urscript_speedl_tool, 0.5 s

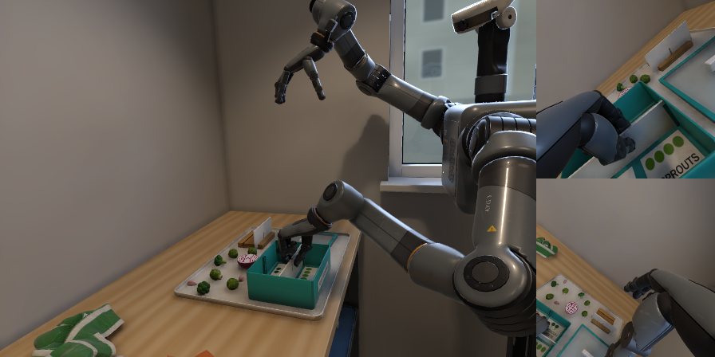R 90 -51 903, 0 100 0, -94 0 35, 96, tips 17 -13 122, 29 106 123, 6 107 125, -18 107 121. L 45 368 783, -13 99 6, 89 14 -42, 0, tips 17 -39 123, 24 -53 124, 6 -52 124, -13 -42 56. Base. Camera 427, -1 19 98, 100 6 0

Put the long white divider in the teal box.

speedl(in_tool([0.000, 0.000, 0.000, 0.00, 0.00, 0.00]), a=5) # right
rq_move(0) # right
set_thumb([0.000, 0.000, 0.000]) # right
set_index([0.000, 0.000, 0.000]) # right
set_middle([0.000, 0.000, 0.000]) # right
set_ring([0.000, 0.000, 0.000]) # right
speedl(in_tool([0.001, -0.004, -0.029, 0.00, 0.00, 0.00]), a=5) # left
rq_move(248) # left
set_thumb([-0.006, 0.046, 0.016]) # left
set_index([0.002, -0.028, 0.008]) # left
set_middle([0.000, -0.024, 0.010]) # left
set_ring([0.000, 0.000, 0.000]) # left
set_base([0.000, 0.000, 0.000])
